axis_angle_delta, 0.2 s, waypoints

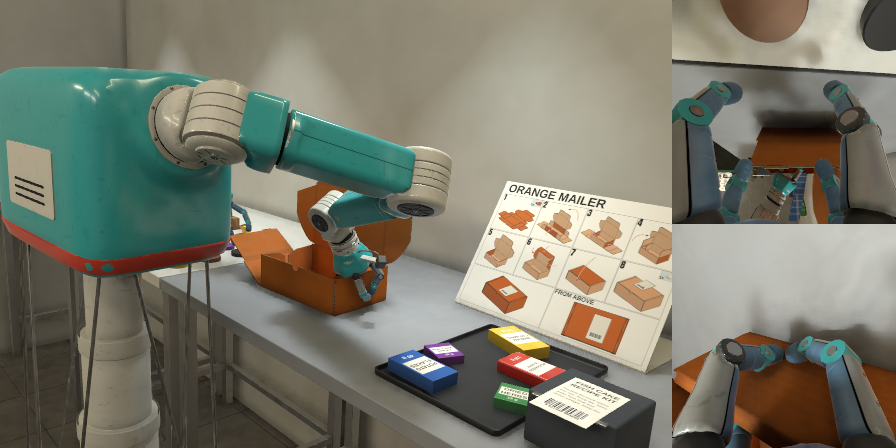R 475 -181 30, 49 -6 -87, -60 70 -39, 12, tips 0 -10 119, 11 0 119, 0 15 118, -14 0 121. L 427 257 78, -1 -60 -80, 70 57 -43, 91, tips 0 52 129, 52 0 124, 0 -53 124, -52 0 124. Base. Camera -454 -991 448, 70 68 -21, 71 -71 4

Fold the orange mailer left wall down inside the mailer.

right position: 0.0 -0.2 -1.0; rotation: -0.78 -0.37 -0.51 1.4; gripper: 0.0; thumb: 0.0 1.5 -1.1; index: -2.4 0.0 -1.8; middle: 0.0 -2.1 -1.4; ring: 2.9 0.0 -2.2
left position: 0.1 0.0 -0.1; rotation: -0.34 0.67 0.66 0.5; gripper: 12.6; thumb: 0.0 2.1 -0.7; index: 2.0 0.0 -0.1; middle: 0.0 -2.0 -0.1; ring: -2.0 0.0 -0.1
